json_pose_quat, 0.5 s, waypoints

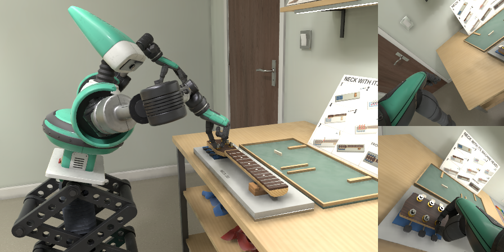R 471 -170 66, 0 1 -100, 99 -16 0, 2, tips 14 35 124, 16 59 125, 7 45 63, -10 43 56, -22 42 51. L 403 230 224, 0 0 -100, -100 0 0, 96, tips 15 12 123, 21 -106 124, 4 -106 125, -13 -107 122, -28 -104 102. Base. Camera 88 -1277 432, 24 94 -25, 97 -26 -5
{"right": {"position": [0.471, -0.170, 0.066], "rotation": [0.006, -0.762, -0.648, -0.004], "gripper": 0.002, "thumb": [0.014, 0.035, 0.124], "index": [0.016, 0.059, 0.125], "middle": [0.007, 0.045, 0.063], "ring": [-0.010, 0.043, 0.056], "little": [-0.022, 0.042, 0.051]}, "left": {"position": [0.403, 0.230, 0.224], "rotation": [0.002, -0.708, 0.706, 0.001], "gripper": 0.096, "thumb": [0.015, 0.012, 0.123], "index": [0.021, -0.106, 0.124], "middle": [0.004, -0.106, 0.125], "ring": [-0.013, -0.107, 0.122], "little": [-0.028, -0.104, 0.102]}, "base": [0.000, 0.000, 0.000]}

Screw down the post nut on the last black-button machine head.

{"right": {"position": [0.472, -0.172, 0.066], "rotation": [0.000, -0.991, -0.135, -0.001], "gripper": 0.000, "thumb": [0.017, 0.049, 0.120], "index": [0.018, 0.047, 0.121], "middle": [0.007, 0.045, 0.064], "little": [-0.022, 0.041, 0.051]}}
